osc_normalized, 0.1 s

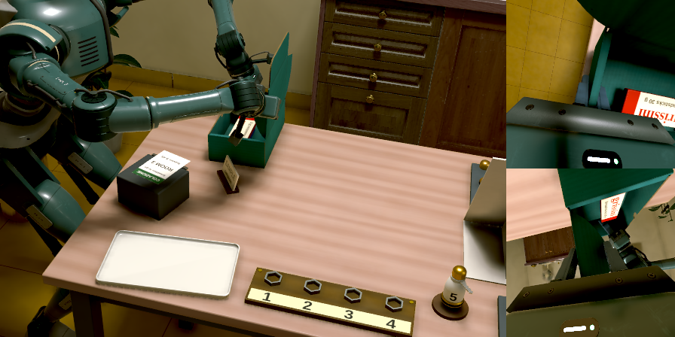R 569 -116 149, 6 81 -58, -100 8 0, 48. L 539 81 24, 43 -3 -90, -7 -100 0, 9. Base. Camera 781 -1567 977, -13 82 -56, 98 18 4

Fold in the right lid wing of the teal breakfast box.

[0.009, 0.000, -0.005, 0.000, 0.000, 0.000, 0.86, 0.000, 0.000, 0.000, 0.000, 0.000, 0.000, 1.00, 0.000, 0.000, 0.000]
